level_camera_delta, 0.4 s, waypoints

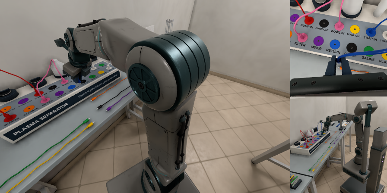R -325 307 448, -49 84 23, 35 -5 94, 12. Base. Camera 451, 0 69 73, 100 0 0

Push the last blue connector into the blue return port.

R442514511500510516488 B500500500
